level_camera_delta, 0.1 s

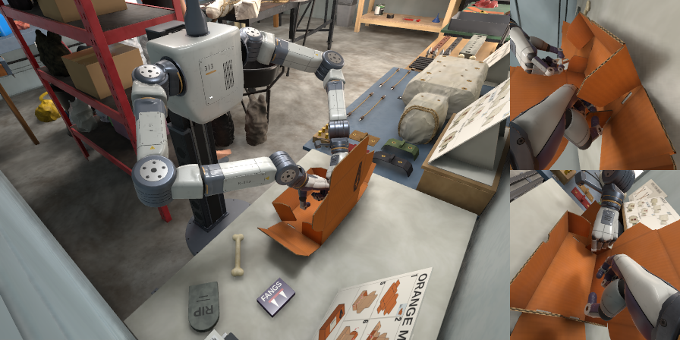R 154 683 623, 16 97 -17, 80 -2 60, 18, tips 17 24 107, 17 70 107, 7 44 75, -9 40 66, -21 39 59. L 282 740 729, 45 81 -38, 65 0 76, 0, tips 17 -37 106, 19 -51 107, 6 -46 61, -10 -43 56, -22 -41 51. Base. Camera 1555, -3 65 76, 100 5 0

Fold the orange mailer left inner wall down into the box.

R461486496499507487501t500500499i500500500m500500500r500500500l500500500 L502514501501500501500t502488494i502510494m500501502r500500500l501501501 B500500500
